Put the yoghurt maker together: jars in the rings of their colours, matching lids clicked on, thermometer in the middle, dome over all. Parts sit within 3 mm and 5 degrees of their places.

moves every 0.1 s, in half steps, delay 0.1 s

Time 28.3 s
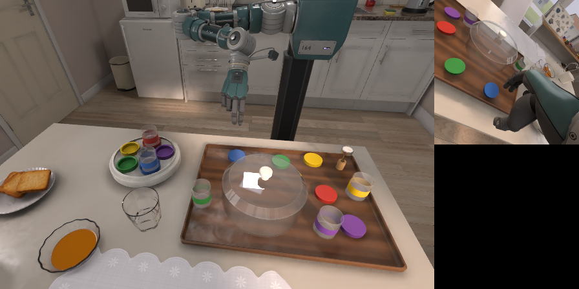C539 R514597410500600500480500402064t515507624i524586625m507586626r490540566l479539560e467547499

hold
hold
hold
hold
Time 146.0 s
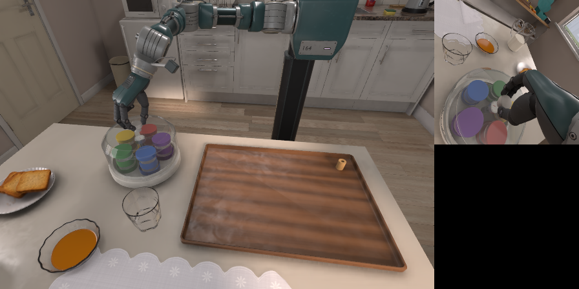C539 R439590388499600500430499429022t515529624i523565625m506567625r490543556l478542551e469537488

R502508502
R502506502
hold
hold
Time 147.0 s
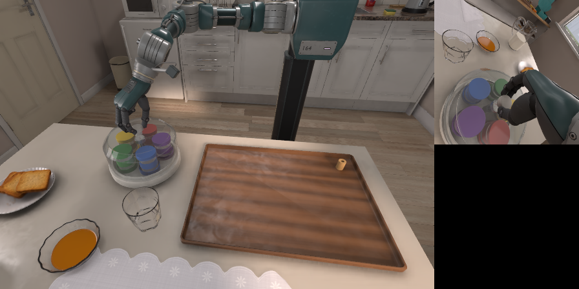C539 R438593388498600500430499429022t515529624i523565625m506567625r490543556l478542551e469538488

Rt500499500i500501500m500501500
R504500502t500499500i500501500m500501500
Rt500499500i500502500m500502500
Rt500498500i500503500m500502500
Rt500493500i500506500m500505500r500499501l500499501
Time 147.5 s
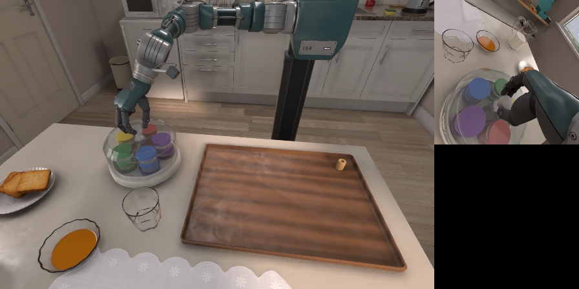C539 R438593388498600500430499429027t515526625i523567625m506570626r490543556l478542551e469538488

Rt500491500i500509500m500508500r500499502
Rm500506500r500498506l501498505
Rm500502500r500499504l501499503
Rr500497504l501499506
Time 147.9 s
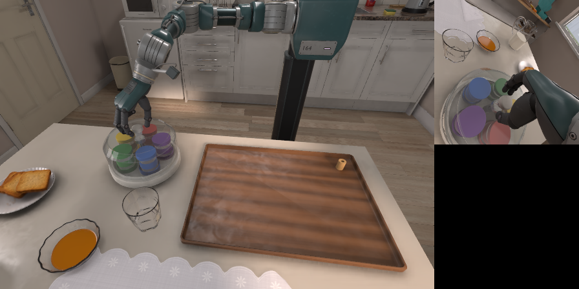C539 R438593388498600500430499429043t514518625i523575625m506577626r490541560l478540554e469538488

Rr500499505
R502496502l500499504
R502488502l500500502
R502474502
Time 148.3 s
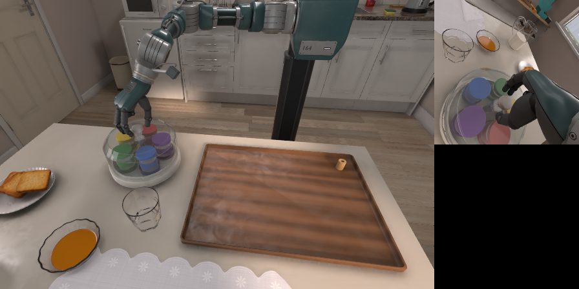C539 R438593388498600500430499429044t514517624i523576625m506576626r490540565l478539559e469538488

R504452504r500500501
R508432506t501498500i500503500m500502499e500484500
R517416511500500498500t501492500i500508500m500508499e500482506
R527410521t500487500i500513500m500513500e499484514
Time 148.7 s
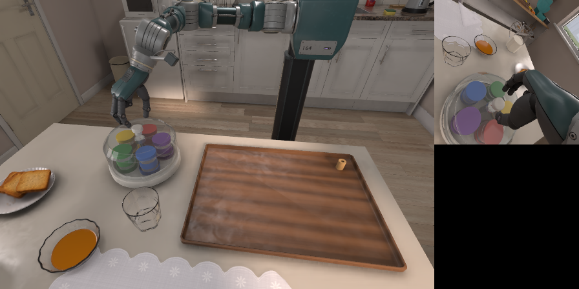C539 R439585388499600500430499429045t515517624i523576625m506577626r490540566l478539559e469537488

R542416534e498492528
R554422541e498492532
R557436545
R552448539500500498500
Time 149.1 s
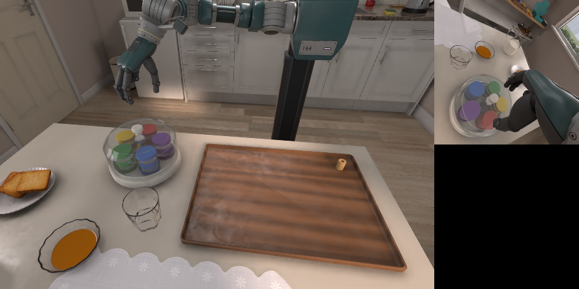C539 R447567395499600500430499429070t515504625i523589625m506589626r490540566l478539559e469535494

R538466530
R525478519
R513488509
hold
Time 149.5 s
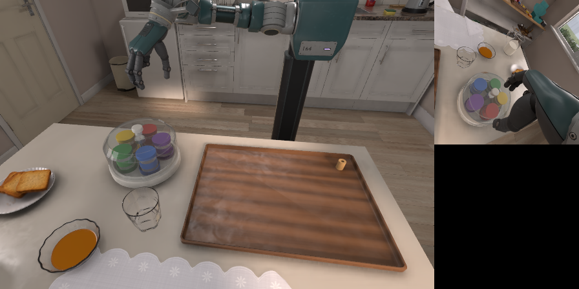C539 R454561400500600500430500429070t515504624i523589625m506589626r490540566l478539559e468535498

hold
hold
hold
hold
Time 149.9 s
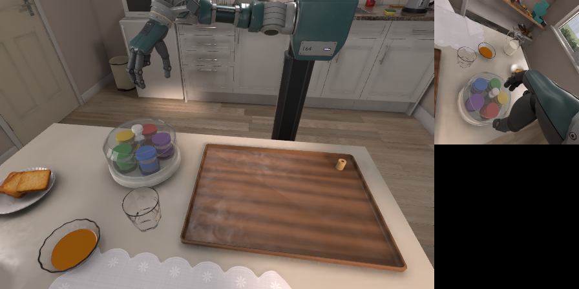C539 R454561400500600500430500429070t515504624i523589625m506589626r490540566l478539559e468535498

hold
hold
hold
hold
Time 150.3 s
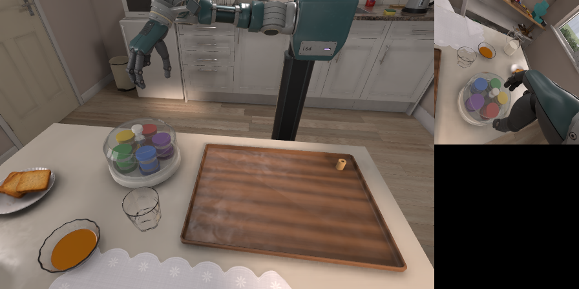C539 R454561400500600500430500429070t515504624i523589625m506589626r490540566l478539559e468535498

done
